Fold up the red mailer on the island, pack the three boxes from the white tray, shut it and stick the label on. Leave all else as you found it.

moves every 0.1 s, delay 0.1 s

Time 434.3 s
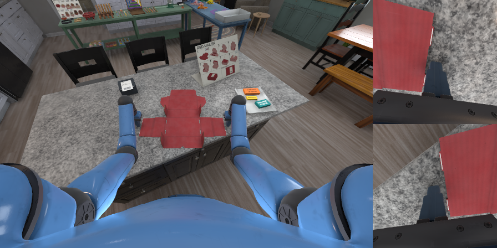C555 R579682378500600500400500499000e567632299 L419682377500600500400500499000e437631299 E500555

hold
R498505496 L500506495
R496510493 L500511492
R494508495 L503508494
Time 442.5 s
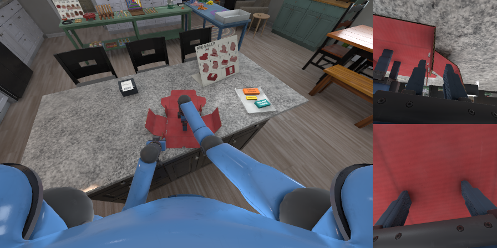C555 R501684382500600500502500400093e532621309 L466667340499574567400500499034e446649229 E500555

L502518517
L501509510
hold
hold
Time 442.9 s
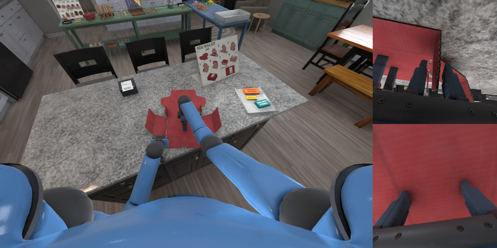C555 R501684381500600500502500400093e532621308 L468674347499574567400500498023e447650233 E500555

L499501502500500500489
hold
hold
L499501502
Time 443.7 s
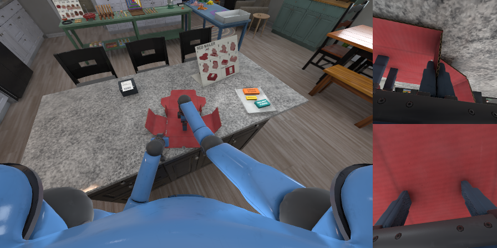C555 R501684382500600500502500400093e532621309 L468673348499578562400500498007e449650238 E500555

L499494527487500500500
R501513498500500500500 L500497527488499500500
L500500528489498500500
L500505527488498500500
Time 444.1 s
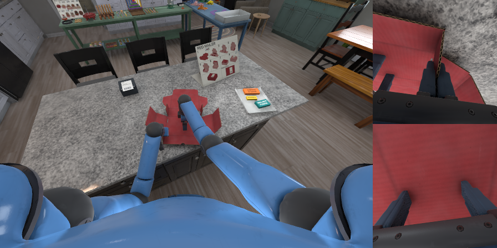C555 R502684382500600500501500400093e533620309 L467671356500590543400500499007e454650259 E500555

L500510528488498500505
L500516527488498500500
L499521524489498500500
L499526521491498501500
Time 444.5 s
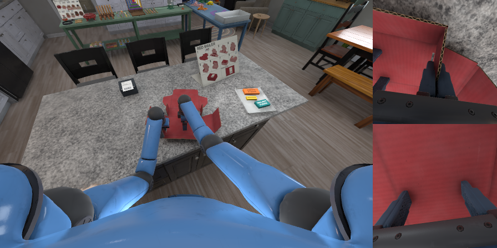C555 R501684382500600500502500400093e532620310 L467672366501598521400501499008e456643283 E500555

L499527516494499501500
L499522507
L499517500499499501500
hold
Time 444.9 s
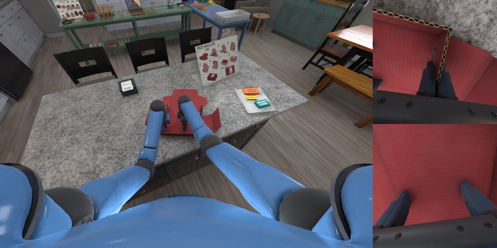C555 R501684382500600500502500400093e532620309 L467676372501599514400501498007e456640288 E500555

hold
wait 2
R503495499500501500460
R504476499500502500460
R504458501501503500460
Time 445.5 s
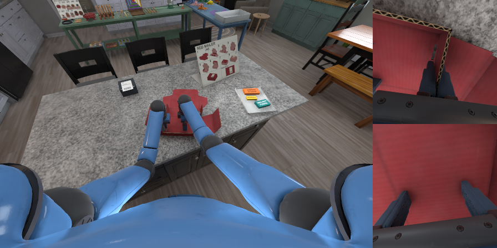C555 R502682380500600499501499400094e533622307 L467676371501599513400501498007e456640287 E500555

R503455498500503500460
R502461489500502500464
R500469480500501501500
R499482472502500505500
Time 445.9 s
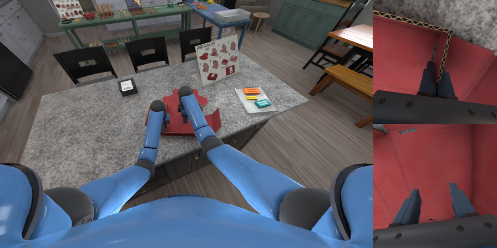C555 R503664377499600500498500400046e534624305 L467677371501599513400501498007e456640287 E500555

R499492465504500509500
R499498458505499512500
R498500456506499513500
R499503462504500511500
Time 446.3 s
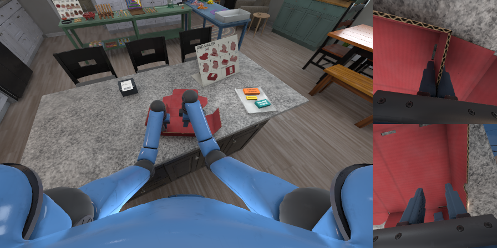C555 R503660364487599506498506400038e538635293 L467677371501599513400501498007e456640287 E500555

R499506473501500508482
R499514488496500504500
R499521501492500498500
R499522512492500491500
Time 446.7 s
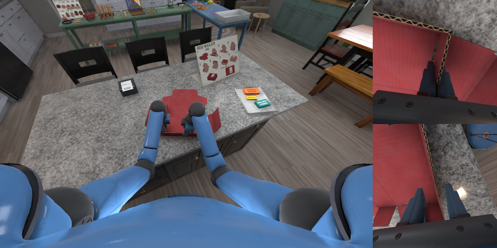C555 R502663352476597508497508400038e544642282 L467677371500599514400501498007e456641287 E500555

R499519516495500487500
R499511511498500491500
R499504504
hold
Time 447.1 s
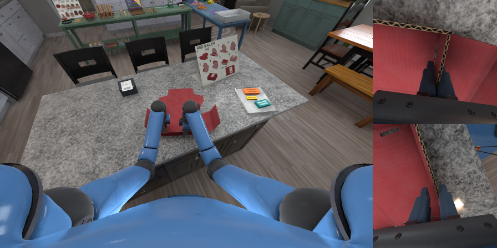C555 R502670356489599500498499400021e540638287 L467677371500599513400500498007e456640287 E500555

R500500501500500500480
hold
hold
hold
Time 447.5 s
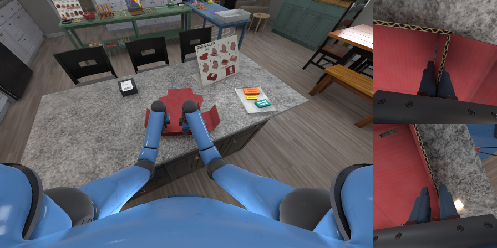C555 R502670356489599500498499400011e539638288 L467677371499599513400500497007e457641287 E500555

hold
hold
hold
L500500500500500500500
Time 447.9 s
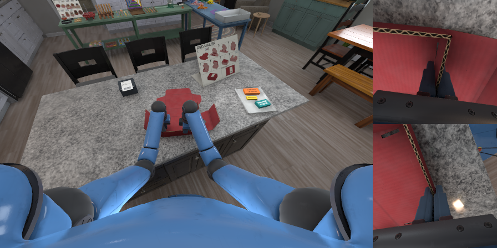C555 R502670356489599501500501400007e540638287 L467679370499599512400500497007e457640287 E500555

hold
L500499500
hold
hold
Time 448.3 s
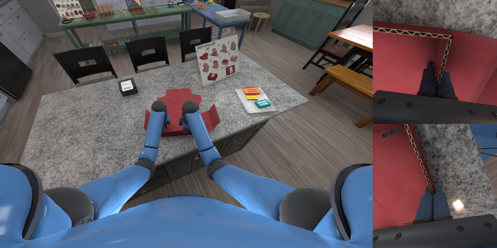C555 R503670356489599501500501400006e540638287 L467679370499599510400499497007e457640287 E500555

L500500500500500500500
hold
hold
L500499499
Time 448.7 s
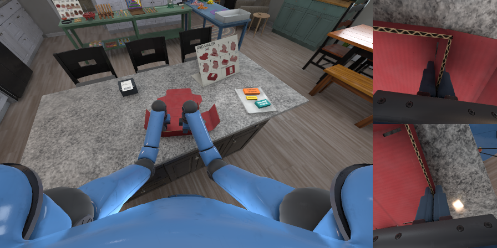C555 R503670356489599501500501400006e540638287 L467679371499600510400499497007e457640288 E500555

L500499499501500500517
hold
hold
hold
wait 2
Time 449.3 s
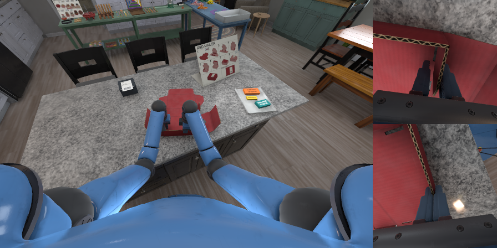C555 R503670357490599501499501400005e540638287 L467679370499599510400499497024e457640288 E500555

R500503499 L501497500501501500500
R500507502 L501483498504501499500
R500511505 L500468496505501500540
R500512504 L500464499503503500540
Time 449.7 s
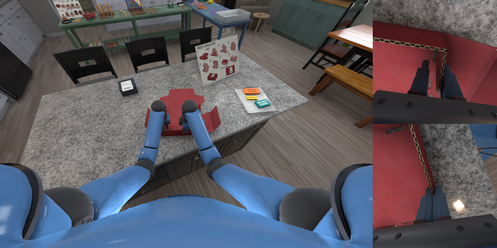C555 R502670357490599500499500400005e539638288 L467676370500599513400500498024e457641287 E500555

L500468506502506501540
L498478517500515502540
L498486525498524503540
L497489528498527503540
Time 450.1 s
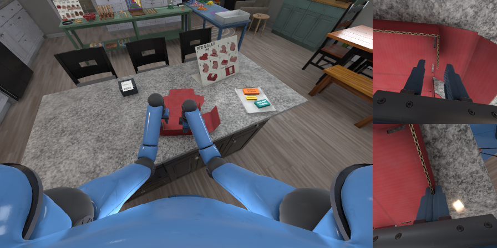C555 R502670359490599500499500400004e539637291 L467661373500598517401498510044e457638292 E500555

L496489528498528503536
L496492528498529503500
R500513502 L496496529498529503500
L494500530497529503500
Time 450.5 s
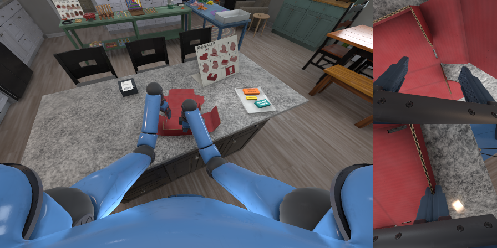C555 R502670359490600500500500400004e539637290 L466656383502599514414495551094e457631303 E500555

L493503530496529503500
L493505530496529503500
L494506531496529502500
L493505530496529502500
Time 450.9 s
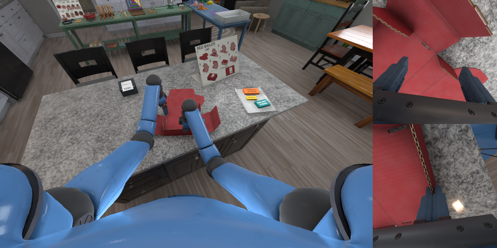C555 R502670359490600500500500400004e539637290 L463657395502600507445495583094e456619315 E500555

L493506529497528503500
L495511524498521502500
L497517517499514501500
L498525510500507501500
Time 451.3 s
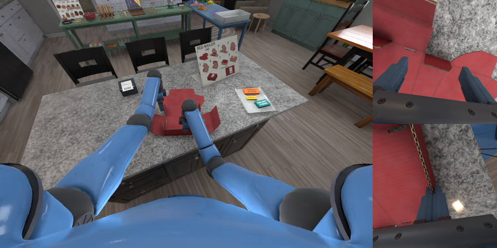C555 R502670359490600500500500400004e539637290 L460659406501600501482499598094e455603327 E500555

L499530505501502501500
L500532503
L500531502501500500500
L501519498500500500500
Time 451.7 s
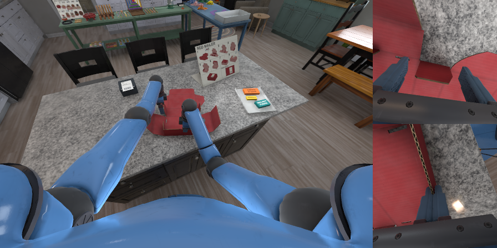C555 R502670359490600500500500400004e539637290 L460671408500600501488499599094e455596330 E500555

L502507492498500500500
L502495488
L502485486
L502482483
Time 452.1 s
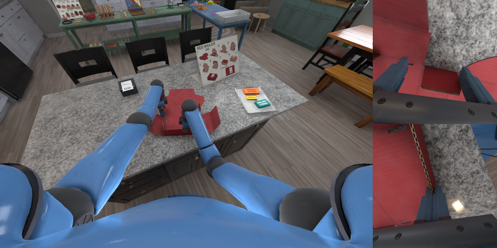C555 R502670359490600500500500400004e539637290 L460674404500600501488499599094e456605325 E500555

L502483481
L502487479
L502490478
L503495476499500499500
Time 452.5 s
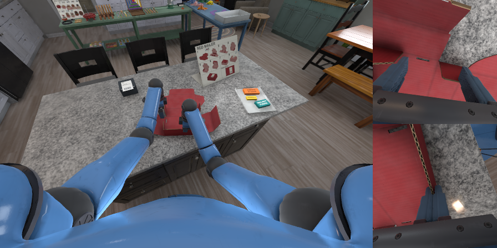C555 R502670359490600500500500400004e539637290 L461666394500600501488499599094e456619316 E500555

L503499475499500497500
L503503476499500493500
L502506479500500488485
L502508484501500489500
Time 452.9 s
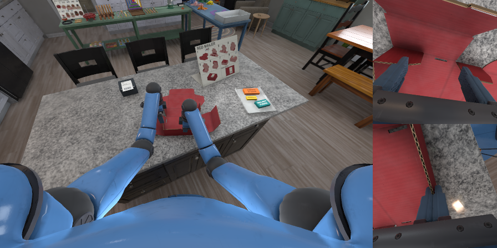C555 R502670359490600500500500400004e539637290 L463664381508600501488500599094e453631304 E500555

L503508490500500496500
L503509495
L502508501
hold
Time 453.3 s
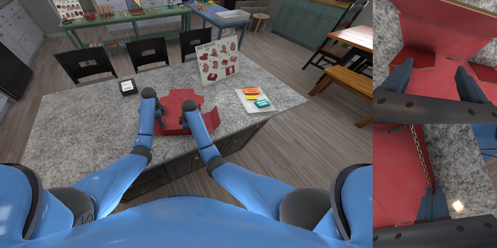C555 R503670359490600500500500400004e539637291 L464665377514599502488500599078e453633301 E500555

hold
hold
hold
L500498502504500501516
L500488502509500501500
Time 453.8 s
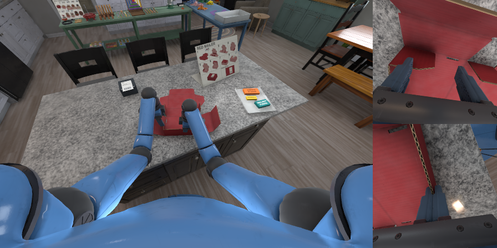C555 R502670359490600500500500400004e539637290 L464665377514599502488499599079e453633301 E500555

L500481502511500501500
L500480503510500501500
L500489504506500500500
L500498504502500500500
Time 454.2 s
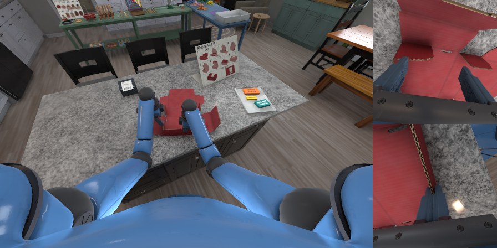C555 R502670359490600500500500400004e539637291 L464657376513598517489484598094e453636296 E500555

hold
hold
hold
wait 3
L500504504
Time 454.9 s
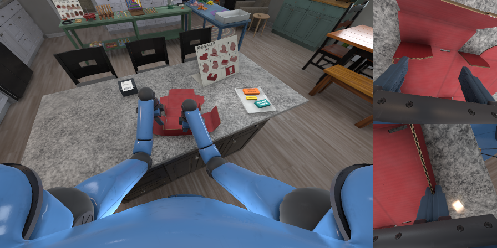C555 R502670359490600500500500400004e539637290 L464657376513597518489483598094e453636296 E500555

hold
hold
hold
R500514502 L499503522497501502500
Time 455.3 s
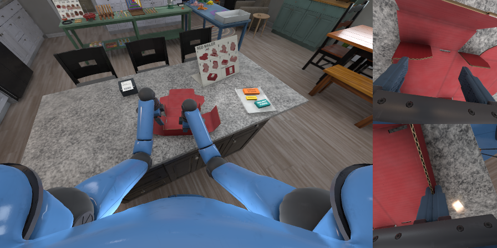C555 R502670359490600500500500400004e539637290 L464657376513597518489483598094e453636295 E500555

L499504541494502504500
L500504549493502505500
R500515503 L499505549493502505500
L499504542495502505500
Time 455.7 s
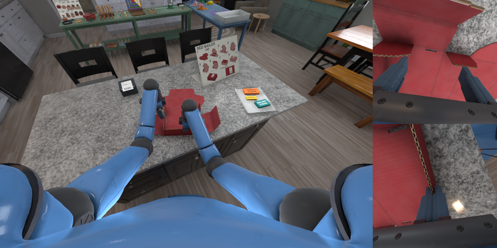C555 R502670359490600500500500400004e539637290 L464658392508599509492491599094e454626309 E500555

R500515502500503501500 L499502533496501504500
L499502529496501503500
L499503528497501502500
L500508523499501502500
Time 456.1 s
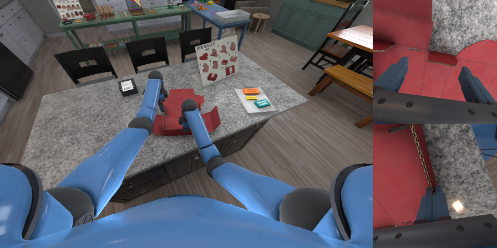C555 R502670359490600500500500400004e539637291 L464659405503600502494498600094e456608324 E500555

L500513519500501502500
L499517514
L499524509503500501500
L500532505504500501500
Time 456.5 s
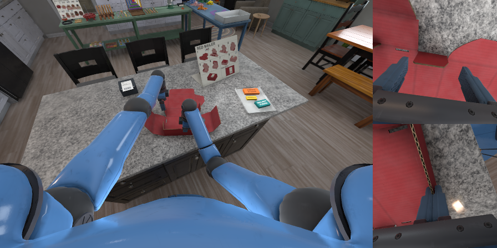C555 R502670359490600500500500400004e539637291 L463664411500600502495498600094e457588333 E500555

L500536503505500500500
L500530502e500512496
L500519494498500500500e500508497
L501501491494500500500e500514493
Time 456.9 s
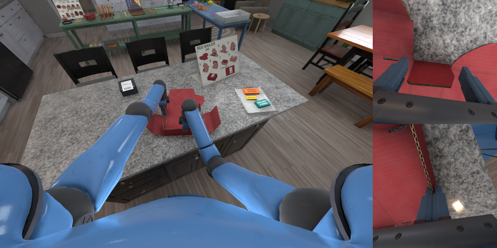C555 R502670359490600500500500400004e539637291 L464676410500600508495492600094e458593331 E500555

L501492489494500500500
L500486488495500500500
L500485485
L501486480
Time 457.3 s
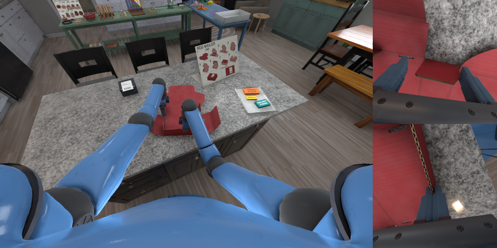C555 R502670359490600500500500400004e539637291 L464671404500600501495499600094e457603326 E500555

L502489475
L502493472
L501499471
L501503471
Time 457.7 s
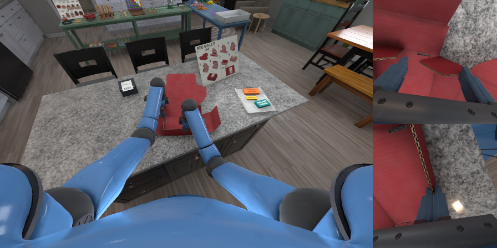C555 R502670359490600500500500400004e539637291 L464664394500600503495497600094e457618317 E500555

L501508471
L501513473496500500485
L501516480
L501518487
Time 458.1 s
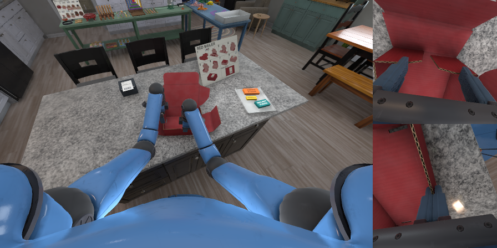C554 R502670359490600501500501400004e539637291 L465664383500600504495496600094e457628307 E500555

L501516495
hold
hold
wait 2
R500502505499500500500
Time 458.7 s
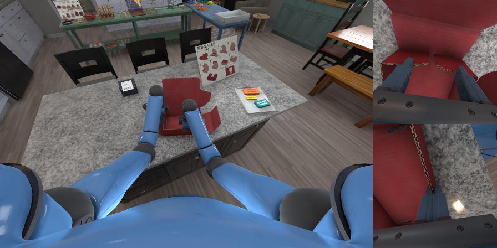C554 R502670359490600501500501400004e539637291 L465665381500600502495498600078e457630305 E500555

hold
hold
hold
hold
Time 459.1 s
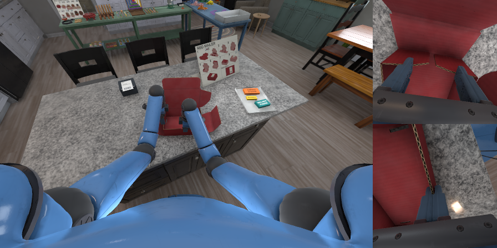C555 R503670359491600500502500400003e539637291 L465665380500600503495497600078e457630303 E500555

R500501503500500500500
hold
hold
hold
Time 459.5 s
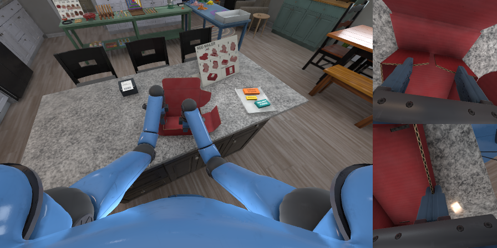C555 R503670359491600500504501400003e539637290 L465665380500600503495497600078e457630303 E500555

R500501503500500500500
hold
hold
hold
R500501503499501500529
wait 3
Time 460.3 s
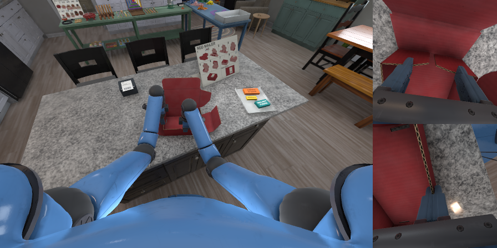C555 R503670359491600500504500400003e539637290 L465665380500600503495497600078e457630303 E500555

hold
hold
R500502502500500500500
hold
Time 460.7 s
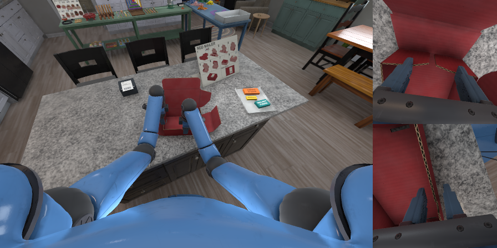C555 R503670359491600500503500400032e539637291 L465665380500600502495498600078e457630303 E500555

hold
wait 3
R499503505
R499503506
hold
